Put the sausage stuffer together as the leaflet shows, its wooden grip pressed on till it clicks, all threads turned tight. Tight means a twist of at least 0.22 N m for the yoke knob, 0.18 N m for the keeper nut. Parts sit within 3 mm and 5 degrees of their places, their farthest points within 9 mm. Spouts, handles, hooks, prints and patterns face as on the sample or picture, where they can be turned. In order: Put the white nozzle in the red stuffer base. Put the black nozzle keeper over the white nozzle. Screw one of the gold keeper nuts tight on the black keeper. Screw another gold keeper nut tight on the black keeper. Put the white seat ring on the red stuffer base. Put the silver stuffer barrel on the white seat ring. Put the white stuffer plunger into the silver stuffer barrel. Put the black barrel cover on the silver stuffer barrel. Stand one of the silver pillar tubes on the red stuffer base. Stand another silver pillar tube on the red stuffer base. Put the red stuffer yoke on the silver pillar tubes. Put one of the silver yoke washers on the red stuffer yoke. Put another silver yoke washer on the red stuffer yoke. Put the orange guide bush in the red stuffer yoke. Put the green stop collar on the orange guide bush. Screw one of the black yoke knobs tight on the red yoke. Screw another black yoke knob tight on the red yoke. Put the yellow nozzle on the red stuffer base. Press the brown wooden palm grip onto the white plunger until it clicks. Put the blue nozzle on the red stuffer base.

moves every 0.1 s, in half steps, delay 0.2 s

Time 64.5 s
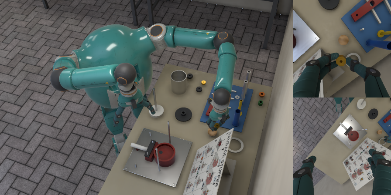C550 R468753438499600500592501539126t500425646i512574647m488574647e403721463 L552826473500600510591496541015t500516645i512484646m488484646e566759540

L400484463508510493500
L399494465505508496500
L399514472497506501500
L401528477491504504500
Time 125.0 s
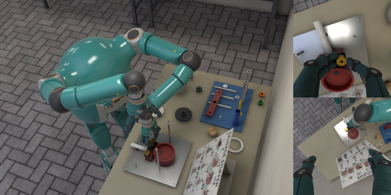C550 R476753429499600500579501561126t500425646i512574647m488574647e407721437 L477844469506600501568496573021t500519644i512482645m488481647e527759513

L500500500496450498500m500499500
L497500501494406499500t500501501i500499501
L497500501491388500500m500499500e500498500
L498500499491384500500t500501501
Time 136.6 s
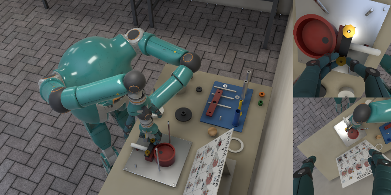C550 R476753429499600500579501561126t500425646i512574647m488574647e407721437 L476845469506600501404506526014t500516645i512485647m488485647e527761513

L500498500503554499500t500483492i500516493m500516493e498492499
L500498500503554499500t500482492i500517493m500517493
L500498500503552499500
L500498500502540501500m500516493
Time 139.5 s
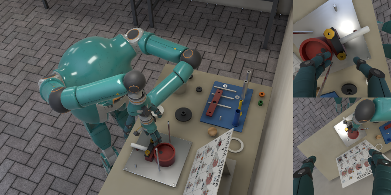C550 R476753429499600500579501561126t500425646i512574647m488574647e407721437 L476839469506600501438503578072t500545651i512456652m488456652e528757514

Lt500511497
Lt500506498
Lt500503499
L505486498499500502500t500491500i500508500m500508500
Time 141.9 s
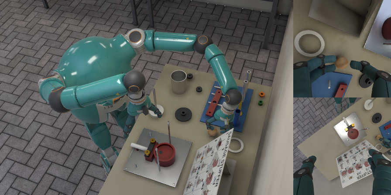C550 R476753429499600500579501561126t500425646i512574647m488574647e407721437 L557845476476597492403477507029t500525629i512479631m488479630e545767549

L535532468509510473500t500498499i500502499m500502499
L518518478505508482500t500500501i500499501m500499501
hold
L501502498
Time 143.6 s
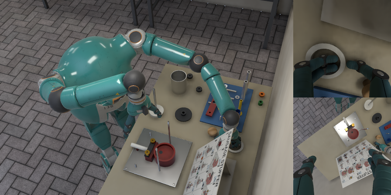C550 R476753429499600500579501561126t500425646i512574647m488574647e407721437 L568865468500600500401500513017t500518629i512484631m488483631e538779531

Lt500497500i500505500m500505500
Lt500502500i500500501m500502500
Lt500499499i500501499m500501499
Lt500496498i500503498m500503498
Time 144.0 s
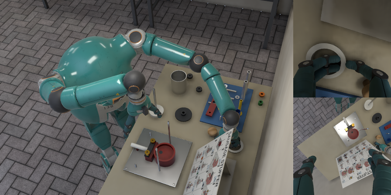C550 R476753429499600500579501561126t500425646i512574647m488574647e407721437 L568865468500600500401500513010t500516629i512489631m488488631e538779531

Lt500494497i500504498m500504498
hold
Lt500494497i500505498m500505498
L498502499
L497494501
L497480501
L499460506498498504500
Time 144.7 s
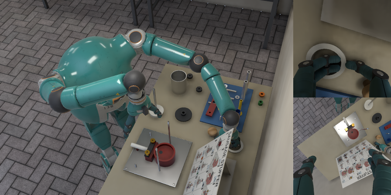C550 R476753429499600500579501561126t500425646i512574647m488574647e407721437 L568865468500600500401500513010t500515629i512489630m488489630e538779531

L493442514494494508500e519456537
L480426530488492519500
L465418540484490526500
L453416538483490527500
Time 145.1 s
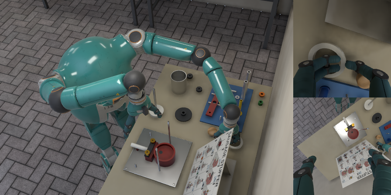C550 R476753428499600500579501561126t500425646i512574647m488574647e407721437 L566855470496600497401496510009t500515628i512489630m488489631e541774535

L439422529486494527500
L429426515491500522500
L421430499493506517500
L417438481499512511500
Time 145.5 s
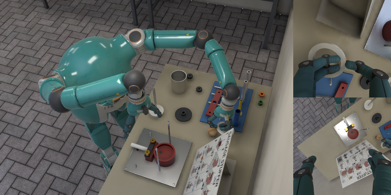C550 R476753429499600500579501561126t500425646i512574647m488574647e407721437 L555837477477596485403478506009t500515628i512489631m488489630e545764553

L415446469502518505500e493472474
L415452455504522497500
L415458446505524491500
L416468440506528489500
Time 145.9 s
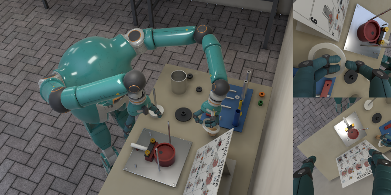C550 R476753429499600500579501561126t500425646i512574647m488574647e407721437 L536824473471595487405473517009t500515628i512489631m488489630e545758555

L415474437507530488500
L412482440506532489500e465482412
L408492447504534493500
L409516468504538500500t500495499i500506497
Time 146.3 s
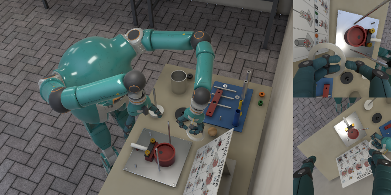C550 R476753429499600500579501561126t500425646i512574647m488574647e407721437 L517817461477597497409480536009t500515628i512489631m488489630e540754539

L415544489504544509500
L433566512504548509500
L445578528505552503500
L454580528504556493500
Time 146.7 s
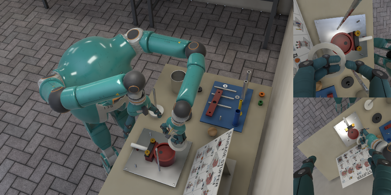C550 R476753429499600500579501561126t500425646i512574647m488574647e407721437 L498823456476597507425477562009t500515629i512489631m488489631e534755524

L459574522500556487500e478522464
L468556513499544488500
L478536507500530491500
L492516503498516495500
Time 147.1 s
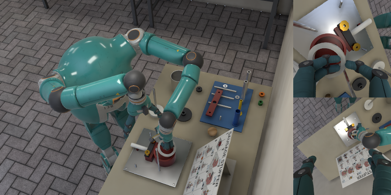C550 R476753429499600500579501561126t500425646i512574647m488574647e407721437 L488839462487598517454479586009t500515629i512489631m488488631e530763517

L497504501499504497500
hold
L500500500
hold
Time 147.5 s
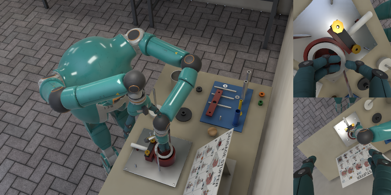C550 R476753429499600500579501561126t500425646i512574647m488574647e407721437 L487843462492598518462481591009t500515629i512489631m488488631e528764514

L501502498496500500500
L501504498490500497500
L501506498488500496500
L502508496491500495500
L501508498495500497500
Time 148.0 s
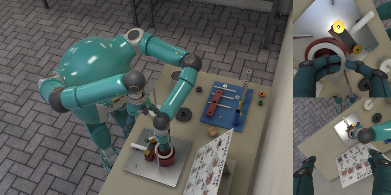C550 R476753429499600500579501561126t500425646i512574647m488574647e407721437 L487843462493599514462484591009t500515629i512489631m488488631e529764515

L500510500
L502510501
L500512500
L500510500
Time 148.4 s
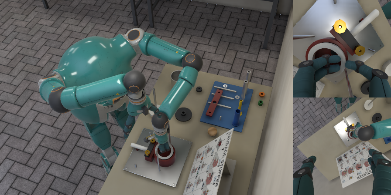C550 R476753429499600500579501561126t500425646i512574647m488574647e407721437 L487845461495599510462489592009t500515629i512489631m488488631e529764515

L500510500
L501510498
L500510500
L500506500
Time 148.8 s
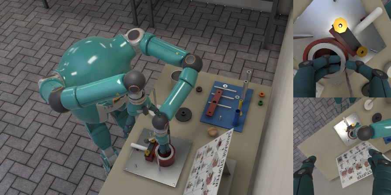C550 R476753429499600500579501561126t500425646i512574647m488574647e407721437 L487847461495599510462489592009t500515629i512489631m488488631e529766515

hold
L500500500
hold
hold
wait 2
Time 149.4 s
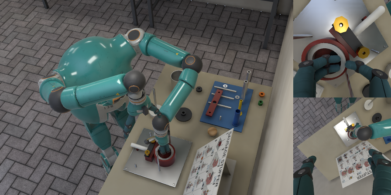C550 R476753429499600500579501561126t500425646i512574647m488574647e407721437 L487848461495599510462489592009t500515629i512489631m488488631e529766515

hold
Lt500497499i500504498m500504498
Lt500499500i500501500m500501500
Lt500501500i500499500m500499500
L500496500t500503500i500497500m500497500
L500476500t500504500i500496500m500496500
L500452500t500506500i500494499m500494499
L500444500t500503500
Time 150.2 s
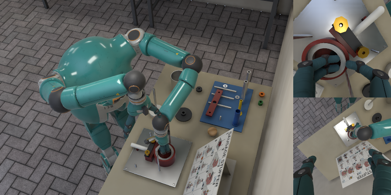C550 R476753429499600500579501561126t500425646i512574647m488574647e407721437 L487848461495599510462489592013t500517629i512487631m488486631e529766515

L499454502t500501500m500497500
L498474499
L500492500500498500500
hold
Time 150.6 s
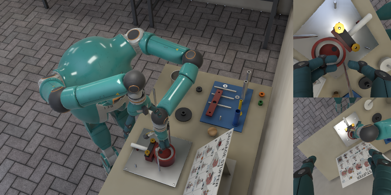C550 R476753429499600500579501561126t500425646i512574647m488574647e407721437 L487837461495599510462489592022t500521629i512482630m488482630e530761516

hold
Li500499500m500499500
Lt500506507i500493507m500493506
Lt500522516i500477516m500477515
Lt500540516i500458516m500458516
Lt500541509i500455508m500454508
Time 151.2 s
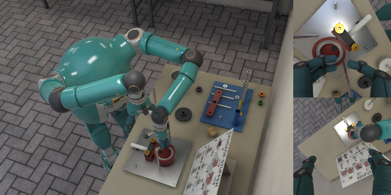C550 R476753429499600500579501561126t500425646i512574647m488574647e407721437 L487837461495599509461489592025t500522631i512479632m488479632e530760517

Lt500529502m500469501
Lt500518498i500485498m500485498
hold
hold
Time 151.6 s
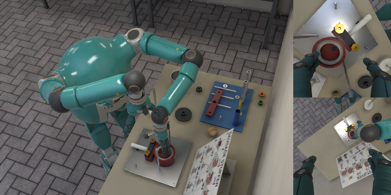C550 R476753429499600500579501561126t500425646i512574647m488574647e407721437 L487837461495599509461489592118t500567647i512431648m488431648e530760517

R478500502 L500474500499494502500t500496500i500504500m500504500
R455500504 L503448504499486502500t500488500i500512500m500512500
R435498504e432488475 L515430519498476504500t500489500i500511500m500511500
R422500506e415480480 L528430542497468505500t500490499i500510499m500510499
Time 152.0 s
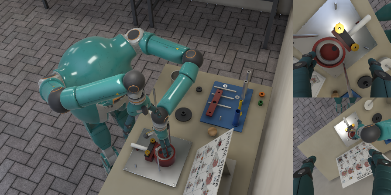C550 R474753429499600500579501561126t500425646i512574647m488574647e405721436 L487835462494599509460489591126t500574646i512428647m488428647e530759517

R418500509e412482483 L544450562497466505500t500493499i500503499m500503499
R423502509 L555480576498470504500i500504500m500504500
R438500506 L561496582498472504500t500503501
R453502503 L560500584498472504500t500503500i500502500
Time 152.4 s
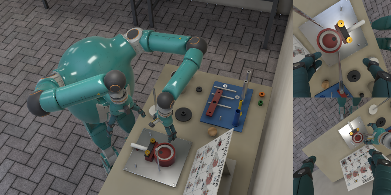C550 R458753430500600499579501561126t500425646i512574647m488574647e387718431 L493821469490599505441490580101t500560646i512441647m488441647e536751530

R477500501 L562500584498472504500t500501500i500502500m500502500e522492613
R493498501e495498502 L560504584500472504500t500493500i500505500m500505500e511490612
L560510584499474506500t500497500i500501500m500501500
L561510582498474504500i500499500m500499500
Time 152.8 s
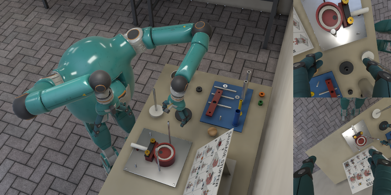C550 R448753431499600499579501561126t500425646i512574647m488574647e377718429 L507820487487599501426490566100t500561646i512444647m488443647e543750555

L558520583498472504500
L557522577498474504500
L546520563499480502500
L531516544499486502500
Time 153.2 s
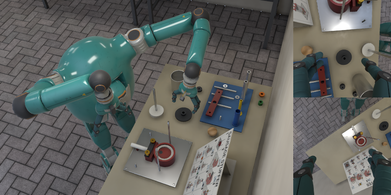C550 R448753431499600500579501561126t500425646i512574647m488574647e377718429 L520823505484599496414488549096t500558646i512444647m488444647e543750580

L517508523500492500500
L505502507
hold
hold
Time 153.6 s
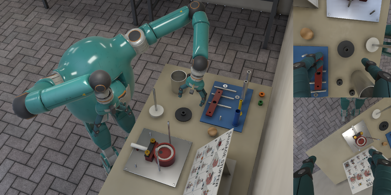C550 R448753431499600500579501561126t500425646i512574647m488574647e377718429 L528827515483598493409487539097t500558646i512444647m488444647e539750592

B499500501
B493502510
B483504527
B472505545
B464506556
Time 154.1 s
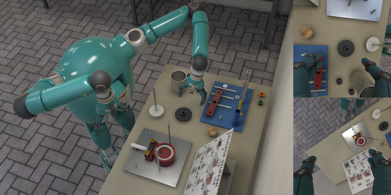C550 R449753432499600500578501562126t500425646i512574647m488574647e378718430 L528827517483598494408487538097t500558646i512444647m488444647e538750594

B461507560
B463507557
B470506548
B480504532
